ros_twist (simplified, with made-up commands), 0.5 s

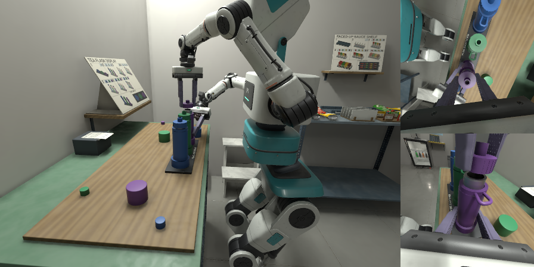R 402 -82 80, 29 81 -50, 94 -34 0, 57. L 403 -80 218, 0 0 -100, 91 41 0, 50. Base. Camera 296 816 394, 5 -94 -33, -100 -6 2

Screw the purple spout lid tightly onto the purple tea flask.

right_twist: {linear: {x: 0.000, y: 0.000, z: 0.000}, angular: {x: 0.00, y: 0.00, z: 0.00}}
right_gripper: {position: 0.045}
left_twist: {linear: {x: 0.000, y: -0.001, z: -0.030}, angular: {x: 0.00, y: 0.00, z: -0.18}}
left_gripper: {position: 0.040}
cmd_vel: {linear: {x: 0.000, y: 0.000}, angular: {z: 0.000}}
